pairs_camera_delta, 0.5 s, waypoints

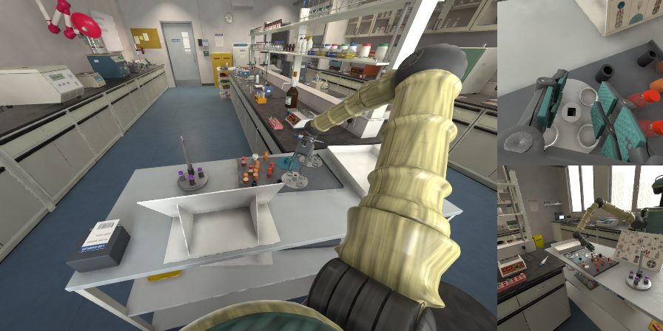R 244 18 853, -39 92 -3, -82 -33 46, 44. Base. Head -37 36. Camera 607, 0 -81 -59

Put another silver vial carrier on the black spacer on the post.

position x=+4 y=+26 z=+24 rotation rx=-0.1 ry=-0.2 rz=+0.3 | base forward=+0 left=+0 turn_left=+0.0
